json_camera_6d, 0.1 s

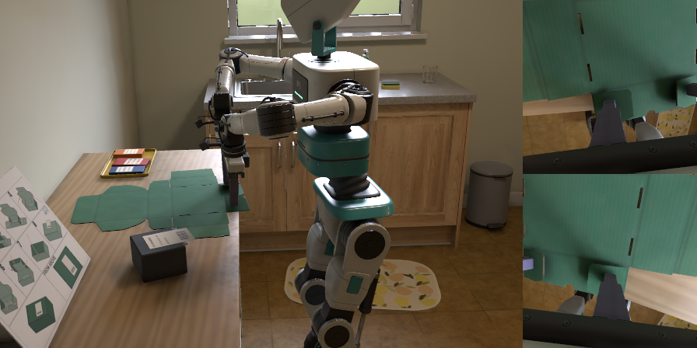R -114 19 1976, 5 98 17, -16 -16 97, 0. L -83 82 1806, -1 86 51, -17 -51 84, 0. Base. Camera 727, -2 -94 -35
{"right": {"position": [-0.114, 0.019, 1.976], "rotation": [-0.985, 0.080, -0.150, -0.161, -0.157, 0.974], "gripper": 0.000}, "left": {"position": [-0.083, 0.082, 1.806], "rotation": [-0.985, 0.079, -0.156, -0.174, -0.508, 0.843], "gripper": 0.000}, "base": [0.000, 0.000, 0.000]}

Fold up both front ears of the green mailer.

{"right": {"position": [-0.130, -0.011, 1.975], "rotation": [-0.985, 0.073, -0.153, -0.166, -0.233, 0.958], "gripper": 0.000}, "left": {"position": [-0.093, 0.059, 1.783], "rotation": [-0.985, 0.081, -0.155, -0.175, -0.447, 0.877], "gripper": 0.000}, "base": [0.000, 0.000, 0.000]}
